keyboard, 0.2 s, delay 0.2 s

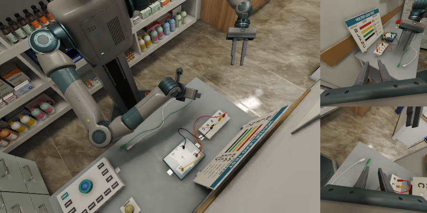R 101 768 507, 49 79 36, 81 -27 -52, 34. L 319 676 626, -15 57 -80, -98 0 18, 32. Base. Camera 874, -10 86 50, 99 11 0

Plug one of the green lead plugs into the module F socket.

R> a4 f12 w7 i7 e5
